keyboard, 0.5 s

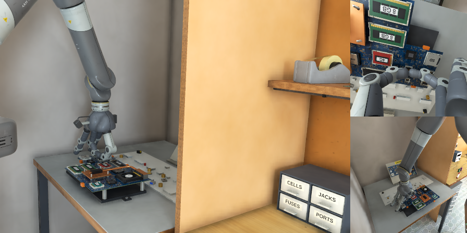R -248 385 1214, 1 100 0, -71 0 71, 0, tips 0 -11 155, 30 116 164, 0 10 157, -30 116 164. Base. Camera 437, 1 18 98, 100 -4 0

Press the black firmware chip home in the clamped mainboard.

> d2 r22 w4 e1 z13 thumb 0 -8 0 index 0 5 -4 middle 0 8 1 ring 0 4 -3
